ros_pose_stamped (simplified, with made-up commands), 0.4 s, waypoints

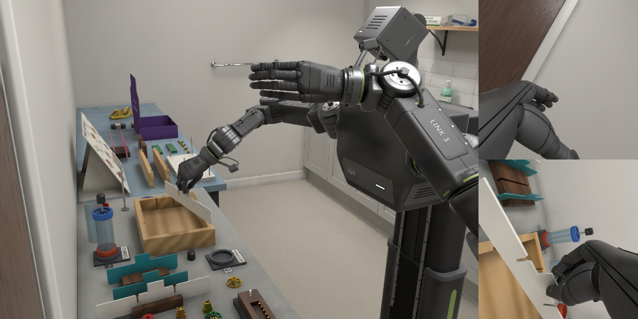R 488 -388 1029, 19 -45 -87, 95 31 4, 1, tips 12 32 105, 19 46 105, 5 45 105, -8 33 53, -18 33 48. L 463 145 1434, 52 -84 -15, -83 -46 -30, 81, tips 13 10 103, 18 -89 104, 3 -89 105, -11 -90 102, -24 -88 86. Base. Camera 794 810 1535, -35 -88 -32, -93 38 0
right_pose: {position: {x: 0.4877, y: -0.3882, z: 1.0294}, orientation: {x: 0.573, y: 0.779, z: -0.132, w: 0.216}}
right_gripper: {position: 0.0010}
right_thumb: {thumb_x: 0.0125, thumb_y: 0.0320, thumb_z: 0.1046}
right_index: {index_x: 0.0194, index_y: 0.0458, index_z: 0.1051}
right_middle: {middle_x: 0.0053, middle_y: 0.0454, middle_z: 0.1055}
right_ring: {ring_x: -0.0084, ring_y: 0.0335, ring_z: 0.0531}
right_little: {little_x: -0.0183, little_y: 0.0329, little_z: 0.0483}
left_pose: {position: {x: 0.4634, y: 0.1449, z: 1.4342}, orientation: {x: 0.597, y: -0.468, z: 0.611, w: 0.224}}
left_gripper: {position: 0.0806}
left_thumb: {thumb_x: 0.0126, thumb_y: 0.0103, thumb_z: 0.1033}
left_index: {index_x: 0.0178, index_y: -0.0890, index_z: 0.1043}
left_middle: {middle_x: 0.0033, middle_y: -0.0895, middle_z: 0.1053}
left_ring: {ring_x: -0.0106, ring_y: -0.0901, ring_z: 0.1021}
left_little: {little_x: -0.0237, little_y: -0.0879, little_z: 0.0857}
base: {forward: 0.0000, left: 0.0000, turn_left: 0.000}

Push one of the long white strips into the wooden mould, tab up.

right_pose: {position: {x: 0.4937, y: -0.4621, z: 0.9961}, orientation: {x: 0.694, y: 0.677, z: -0.166, w: 0.181}}
right_gripper: {position: 0.0000}
right_thumb: {thumb_x: 0.0125, thumb_y: 0.0342, thumb_z: 0.1040}
right_index: {index_x: 0.0192, index_y: 0.0448, index_z: 0.1048}
right_middle: {middle_x: 0.0052, middle_y: 0.0443, middle_z: 0.1050}
right_ring: {ring_x: -0.0084, ring_y: 0.0336, ring_z: 0.0535}
right_little: {little_x: -0.0181, little_y: 0.0329, little_z: 0.0483}
left_pose: {position: {x: 0.4636, y: 0.1446, z: 1.4341}, orientation: {x: 0.597, y: -0.468, z: 0.612, w: 0.224}}
base: {forward: 0.0000, left: -0.0002, turn_left: 0.000}
